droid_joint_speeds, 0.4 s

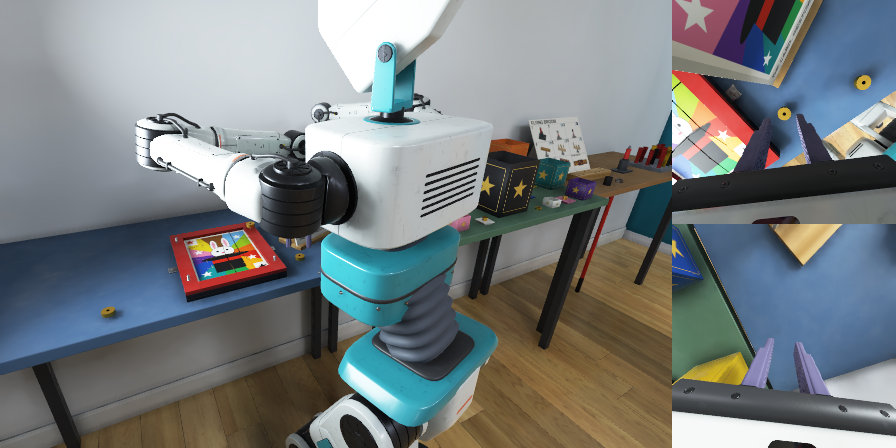R joints 102 37 -107 69 -78 84 -106, 576 -282 901, 0 1 -100, 70 72 1, 34. L joints 97 15 -97 113 -85 83 51, 336 7 877, -1 0 -100, -71 -70 0, 41. Torso joints 314. Base. Camera -342 532 1323, 65 -63 -42, -69 -72 3

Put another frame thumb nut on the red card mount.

[0.25, 0.62, -0.08, 1.35, -0.11, -0.03, 0.57, 0.73, -0.04, -0.05, -0.09, -0.04, -0.07, -0.08, 0.01, 0.68, 0.000, 0.000, 0.000, 0.000]
